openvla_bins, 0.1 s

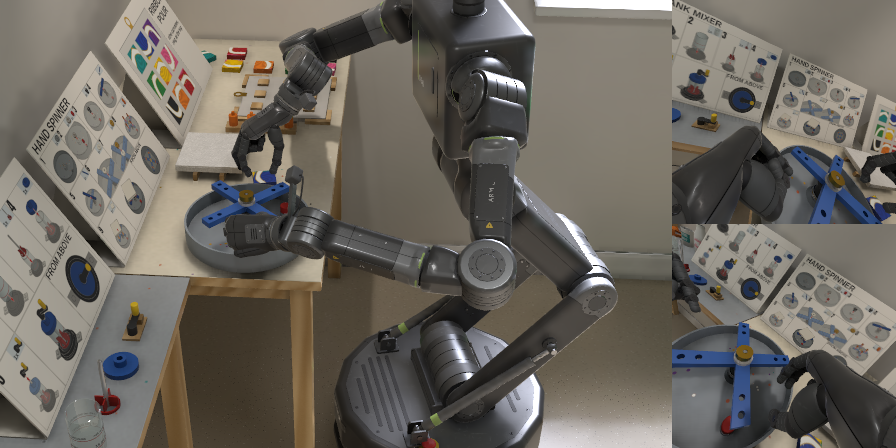R -157 -114 2006, -2 91 42, -98 6 -17, 36, tips 15 21 125, 24 72 125, 6 73 125, -10 40 66, -21 39 60. L -173 -3 1825, -14 -7 99, 99 -9 13, 0, tips 21 -44 81, 17 -48 125, 6 -44 74, -10 -41 66, -22 -39 60. Base. Camera 1162, 0 -82 -57

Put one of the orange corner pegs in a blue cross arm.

128 128 128 128 128 128 103 128 125 128 127 132 129 128 125 126 128 128 128 128 128 128 128 128 128 128 128 128 0 128 128 128 128 128 128 128 128 128 128 128 128 128 128 128 128 128 128
